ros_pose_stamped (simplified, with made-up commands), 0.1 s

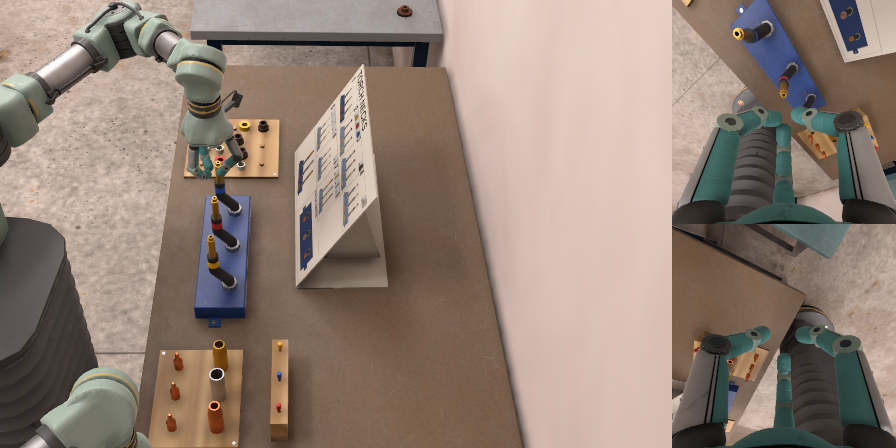R 423 -336 257, 0 0 -100, -100 0 0, 34, tips 0 -27 147, 21 12 146, -21 12 146. L 423 334 257, 0 0 -100, 100 0 0, 11, tips 0 18 143, 9 -6 141, -9 -6 141. Base. Camera 702 -861 1375, -2 69 -72, 100 6 3
right_pose: {position: {x: 0.4233, y: -0.3363, z: 0.2573}, orientation: {x: 0.707, y: -0.708, z: -0.002, w: 0.000}}
right_gripper: {position: 0.0339}
right_thumb: {thumb_x: 0.0000, thumb_y: -0.0265, thumb_z: 0.1466}
right_index: {index_x: 0.0210, index_y: 0.0121, index_z: 0.1462}
right_middle: {middle_x: -0.0209, middle_y: 0.0121, middle_z: 0.1462}
left_pose: {position: {x: 0.4232, y: 0.3338, z: 0.2572}, orientation: {x: 0.706, y: 0.709, z: -0.001, w: 0.002}}
left_gripper: {position: 0.0105}
left_thumb: {thumb_x: 0.0000, thumb_y: 0.0182, thumb_z: 0.1428}
left_index: {index_x: 0.0093, index_y: -0.0055, index_z: 0.1408}
left_middle: {middle_x: -0.0093, middle_y: -0.0055, middle_z: 0.1408}
base: {forward: 0.0000, left: 0.0000, turn_left: 0.000}

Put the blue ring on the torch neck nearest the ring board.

right_pose: {position: {x: 0.4231, y: -0.3364, z: 0.2574}, orientation: {x: 0.706, y: -0.708, z: -0.002, w: 0.000}}
right_gripper: {position: 0.0345}
right_thumb: {thumb_x: 0.0000, thumb_y: -0.0251, thumb_z: 0.1463}
right_index: {index_x: 0.0218, index_y: 0.0124, index_z: 0.1460}
right_middle: {middle_x: -0.0218, middle_y: 0.0132, middle_z: 0.1460}
left_pose: {position: {x: 0.4230, y: 0.3333, z: 0.2575}, orientation: {x: 0.706, y: 0.708, z: -0.001, w: 0.002}}
left_gripper: {position: 0.0348}
left_thumb: {thumb_x: 0.0000, thumb_y: 0.0254, thumb_z: 0.1470}
left_index: {index_x: 0.0221, index_y: -0.0127, index_z: 0.1469}
left_middle: {middle_x: -0.0221, middle_y: -0.0127, middle_z: 0.1469}
